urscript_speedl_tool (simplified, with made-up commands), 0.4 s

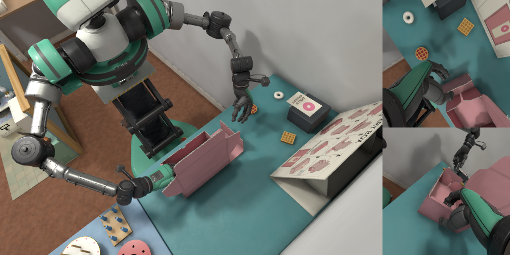R -221 847 356, 23 95 19, 76 -30 58, 31, tips 15 24 124, 23 70 125, 6 70 126, -10 39 65, -21 39 60. L 51 780 551, -46 65 -60, -54 -74 -40, 40, tips 15 -20 124, 24 -74 125, 6 -74 125, -10 -41 66, -21 -39 60. Camera 1633, -14 82 56, 98 17 0

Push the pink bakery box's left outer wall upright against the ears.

right: speedl(in_tool([0.000, 0.000, 0.000, 0.00, 0.00, 0.00]), a=5)
right: rq_move(172)
right: set_thumb([-0.003, -0.003, 0.000])
right: set_index([0.000, 0.000, 0.000])
right: set_middle([0.000, 0.000, 0.000])
right: set_ring([0.001, 0.001, -0.003])
right: set_little([0.000, 0.000, 0.000])
left: speedl(in_tool([0.000, -0.001, 0.000, 0.00, 0.00, 0.00]), a=5)
left: rq_move(99)
left: set_thumb([-0.007, 0.045, 0.004])
left: set_index([-0.008, -0.006, 0.000])
left: set_middle([-0.005, -0.008, 0.000])
left: set_ring([0.000, 0.000, 0.000])
left: set_little([0.000, 0.000, 0.000])
